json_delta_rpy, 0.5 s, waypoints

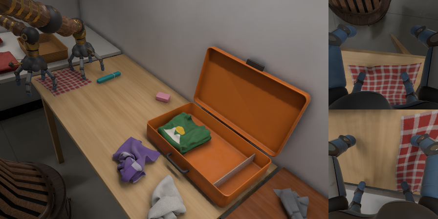R 653 293 33, 11 1 -99, -79 61 -8, 170, tips 0 -95 178, 95 0 179, 0 95 179, -95 0 179. L 336 255 33, -11 -1 -99, -79 61 8, 170, tips 0 95 179, 94 0 179, 0 -95 179, -95 0 179. Base. Camera 100 -1089 850, 53 59 -61, 78 -62 8

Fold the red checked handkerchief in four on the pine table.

{"right": {"position": {"x": -0.2, "y": 1.6, "z": -10.5}, "rotation": {"roll": 0.1, "pitch": 0.0, "yaw": 0.2}, "thumb": {"thumb_x": 0.0, "thumb_y": -0.4, "thumb_z": 0.9}, "index": {"index_x": 0.4, "index_y": 0.0, "index_z": -0.1}, "middle": {"middle_x": 0.0, "middle_y": 0.3, "middle_z": 0.4}, "ring": {"ring_x": -0.4, "ring_y": 0.0, "ring_z": -0.1}}, "left": {"position": {"x": -0.4, "y": -0.3, "z": -9.9}, "rotation": {"roll": 0.0, "pitch": -0.1, "yaw": 0.1}, "thumb": {"thumb_x": 0.0, "thumb_y": 0.2, "thumb_z": 0.0}, "index": {"index_x": 0.4, "index_y": 0.0, "index_z": -0.1}, "middle": {"middle_x": 0.0, "middle_y": 0.4, "middle_z": 0.8}, "ring": {"ring_x": -0.1, "ring_y": 0.0, "ring_z": 0.3}}, "base": {"forward": 0.0, "left": -0.2, "turn_left": 0.0}}
